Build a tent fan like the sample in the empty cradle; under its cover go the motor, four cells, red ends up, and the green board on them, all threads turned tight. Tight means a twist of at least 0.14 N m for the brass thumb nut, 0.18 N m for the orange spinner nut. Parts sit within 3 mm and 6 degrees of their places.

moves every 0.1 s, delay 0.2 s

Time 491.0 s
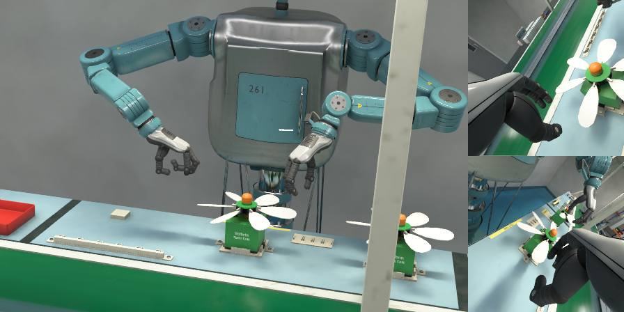C519 R467661683503600499598497481022t516521607i517573607m506544575e409603748 L554657659500600500570500571042t515481624i524425626m506425625e647605684

R488494494 L534498487
L524498491
L512499495
L504500498
hold
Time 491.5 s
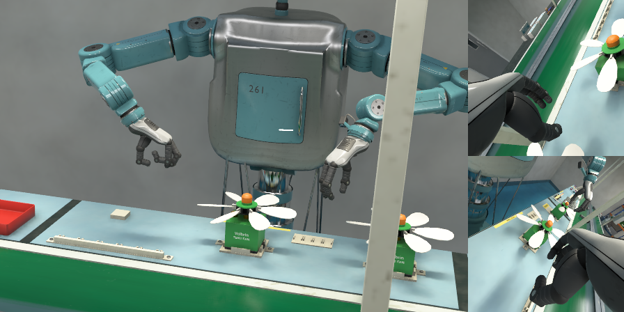C519 R458656680501600500598499481022t516521607i517573607m506544575e409601747 L572656651500600500570500571042t515481624i524425626m506425625e657597694

hold
R508504498500500499500 L494503508499503501500
R517509496499500496500 L487507516497508503500
R527516493499499491500 L481511523494516506500
R533520491498498486500 L478513527493523509500
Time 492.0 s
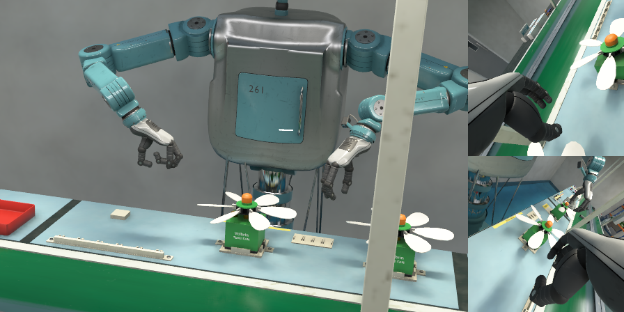C519 R462658679503600499598497481022t516521607i517573607m506544575e410603746 L570657654498600498574502568042t515481624i524425626m506425625e657598694

R538525489498497481500 L478513529493528512500
R538527489498497479500 L480513526494528513500
R530523491498497484500 L484511520495523511500e499498497
R520518494498498489500 L488509514497518509500e497495492
R516514495498499492500 L490507512498515507500e495494489
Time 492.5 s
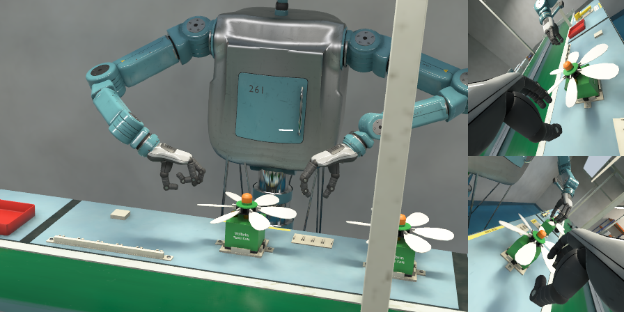C519 R481670673532595496594468486022t516521607i517573607m506544575e418617740 L559664668477597493593524528042t515481624i524425626m506425625e658600696

R515514496499500493500 L490507512499514507500e493495487
R511513497500500495500 L491508511499513506500e493501490
R506512498 L491509509499512506500
R503511499499500499500 L490510511499512506500
R502511499 L490509512500512506500
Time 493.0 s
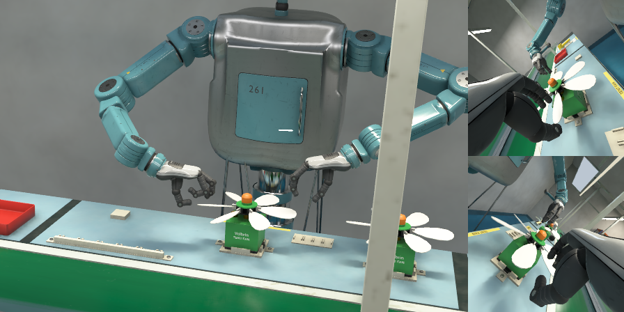C519 R487677671542590495590457488022t516521607i517573607m506544575e423624737 L554668674464593498593536505042t515481624i524425626m506425625e655600692

R502512499500500499500 L491510511500511505500
R502514499e505504496 L492516509500508504500
R500515500 L493521507500505503500
L496522504
R500503501 L500518501499501501500
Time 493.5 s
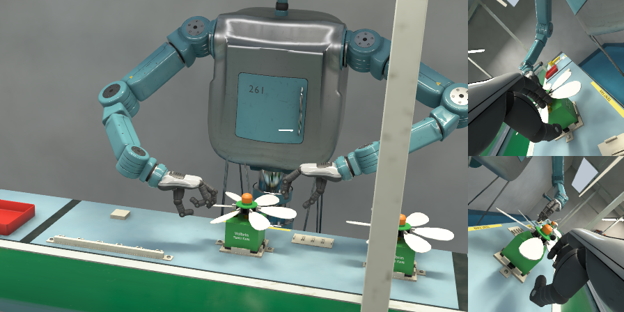C519 R488683670543590495589456488022t516521607i517573607m506544575e426627736 L550675679457590505589544490042t515481624i524425626m506425625e652611693

R500500503500503500500 L501510497499503500500
R499500505500505500500 L501503494500505500500
R499500506500505500500 L501500493500505500500
R499500505500504500500 L501500494500504500500
R500500504500504500500 L501500496500504500500
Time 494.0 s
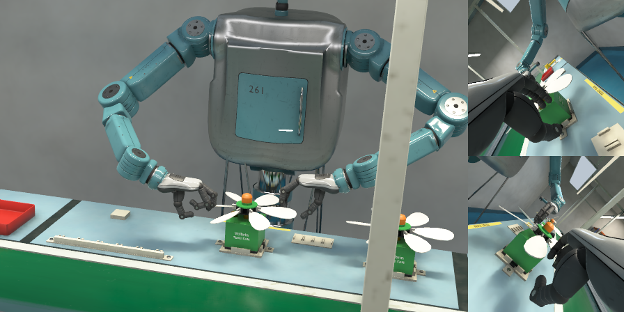C519 R488684672543590492588456484022t516521607i517573607m506544575e424627739 L550680678456590508588544485042t515481624i524425626m506425625e649616693

R500500504500503500500 L500500497500503500500
R500500503500502500500 L500500497500503500500
R500500502500502500500 L500500496
R499500503500503500500 L500500497500502499500
L500500498500502499500
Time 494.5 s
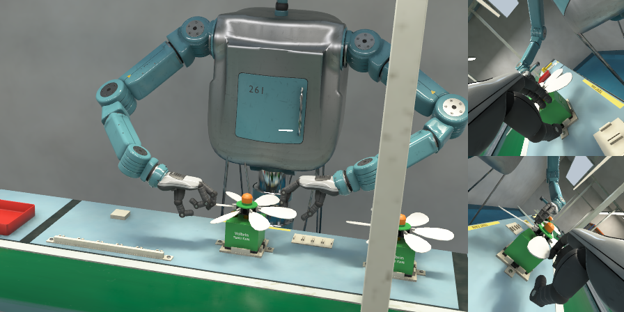C519 R488684674542590490588456479022t516521607i517573607m506544575e423627743 L550680676457590510587545480042t515481624i524425626m506425625e648616692

R500500502500501500500 L500500499500502500500
hold
R500500500
L500500500
hold
R500500500500501500500 L500500499
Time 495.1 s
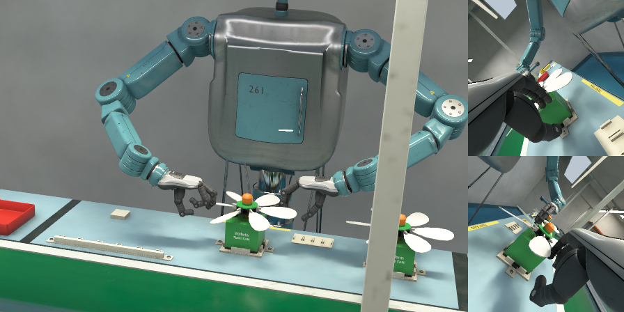C519 R488684674542590489587456477022t516521607i517573607m506544575e422627744 L550680676457590511587544477042t515481624i524425626m506425625e647617691

R500500501 L500500498500501500500
R500500502500502500500 L500500498500502500500
R500500502500502500500 L500500498500502500500
R500500502 L500500498
hold
Ri500499500
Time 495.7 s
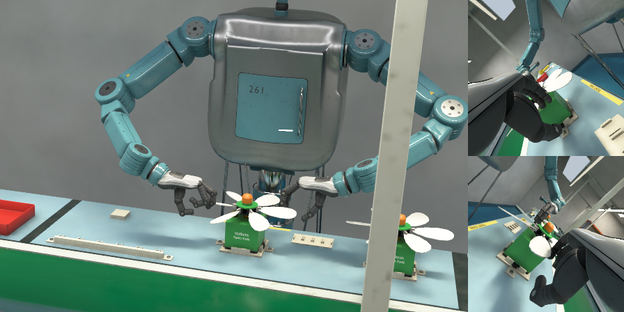C519 R488684675542590488586456475022t516521607i517573607m506544575e421627745 L550680675457590512586544475042t515481624i524425626m506425625e646617690

Lm500500501
hold
R500500500500501500500
R500500501 L500500499500501500500
R500500502500502500500i500500501 L500500498500502500500
R500500503500502500500 L500500497500502500500
R500501503500502500500 L500500497500502500500
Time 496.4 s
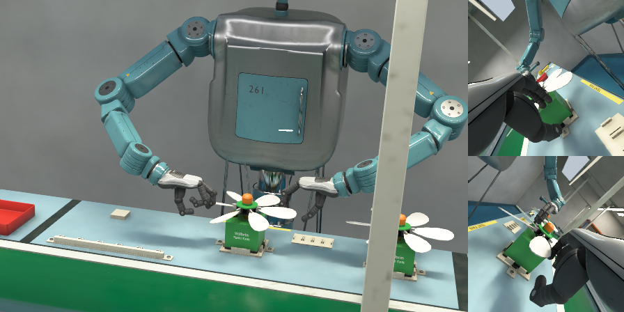C519 R488684675542590487586457473022t516521607i517572608m506544575e421626746 L550680674458590513586544474042t515482624i524425626m507424626e646617690

Lm500501500
Lm500501499
Ri500499499
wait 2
L500500499
R500499501500501500500 L500500498500501500500m499500500
R500499502 L500500498500502500500
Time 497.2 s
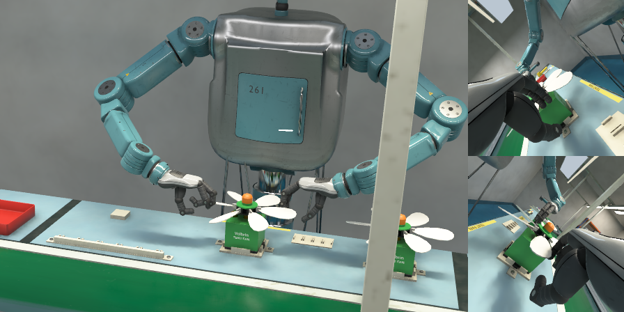C519 R488684676541590487585457471022t516521607i517572608m506544575e421626747 L550680674458590513585544472042t515482624i524425626m507425625e645617689

R500500503500502500500 L500500498
L500500498500501500500
hold
R500500499499498500500 L500500500500499500500
R500500497499497500500i500500499 L500500503500496500500
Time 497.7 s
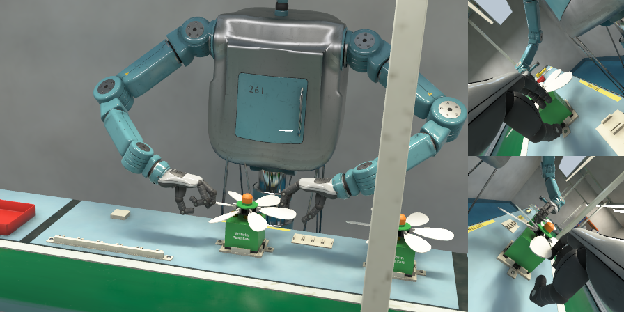C519 R488684677541590486585457469022t516521607i517572608m506544575e420626749 L550680673458590515585544470042t515482624i524425626m506425625e644618689

R500500495500495500500 L501500505500495500500
R500500494500494500500 L500500507500494500500
R501500493500494500500 L500500507501494500500
R500500493500494500500i500500501 L500500508501493500500
R500500493500494500500 L499500508500494500500
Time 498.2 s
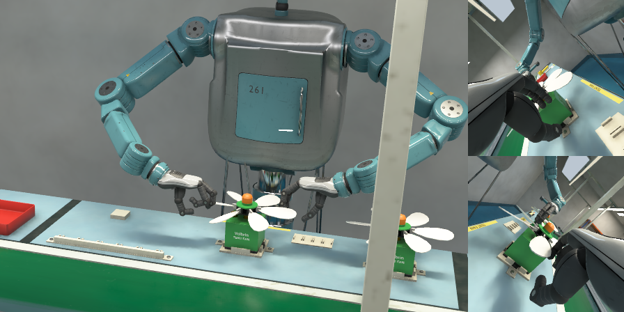C519 R488684675542590489587456476022t516521607i517572607m506544575e422627744 L550680675457590511587544476042t515482624i524425626m506425625e647617691

R500500494500494500500 L499500508500494500500
R501500496500496500500
L500500502
hold
hold
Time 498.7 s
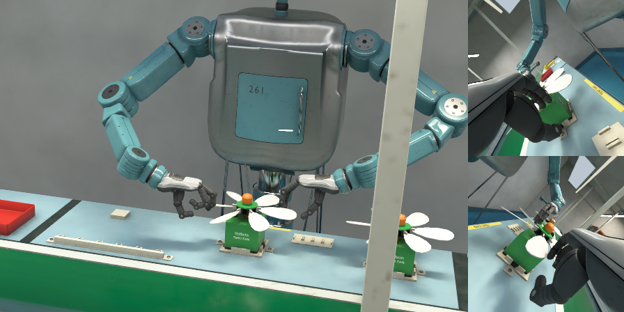C519 R488684672543590493588456484022t516521607i517572608m506544575e425628739 L550680678456590508588544485042t515482624i524425626m506425625e649616694

R500492495 L499493504
R501484491 L499486508
R498478492500500502500e493487494 L500482507
R492476496500500504500e489482497 L502481503500500499500
R481473502501500508500e482475502 L508481494499500495500
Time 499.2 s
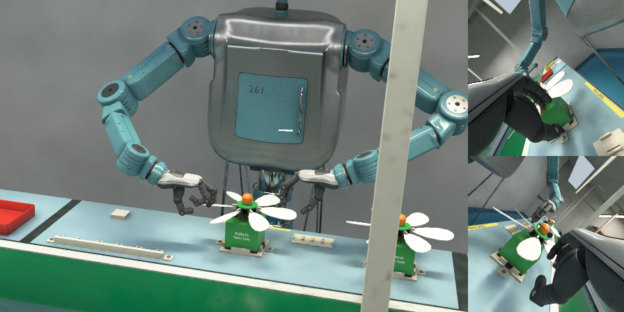C519 R488679670542590493589457484022t516521607i517572608m506544575e424625738 L550675680456590508588544485042t515482624i524425626m506425625e651613694

R471471508502500513500 L514480484499500492500
R464470512503500518500 L521480475499500488500
R461471514503500521500 L525479469498500484500
R462474514503500520500 L527480465498500482500e500475489
R464477514503500517500 L527481464498500481500
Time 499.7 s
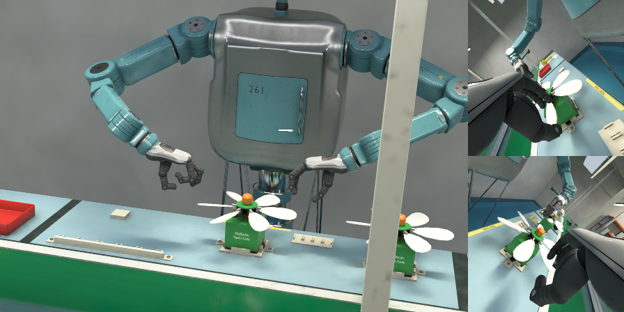C519 R472664675518598497597482482022t516521607i517572608m506544575e413609742 L558665671472596505595528483042t515482624i524425626m506425625e654602691

R472482511502500511500 L526484466498500483500
R480488508501500506500 L523486470498500486500
R490494504 L518489477499500491500
L512493483499500496500
L507497491
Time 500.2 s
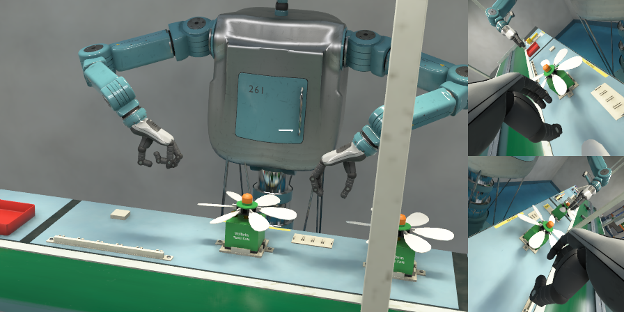C519 R459656680500600500598500482022t516521607i517572608m506544575e409601747 L571657654498600500599502483042t515482624i524425626m506425625e652594686

hold
hold
hold
hold
hold
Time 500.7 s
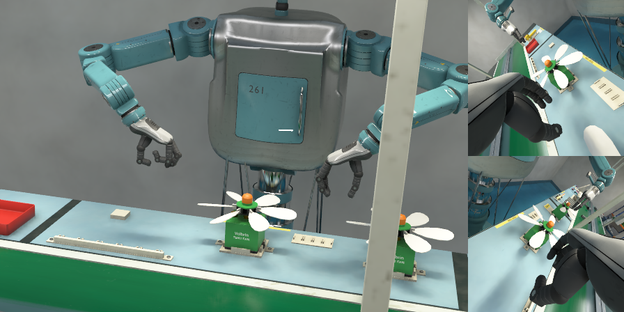C519 R459656680500600500598500482022t516521607i517572608m506544575e409601747 L572656651499600500599501483042t515482624i524425626m506425625e652594686

hold
hold
hold
hold
hold
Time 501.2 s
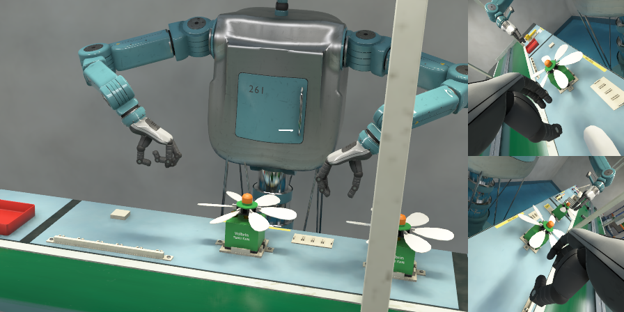C519 R459656680500600500598500482022t516521607i517572608m506544575e409601747 L572656651499600500599501483042t515482624i524425626m506425625e652594686

done
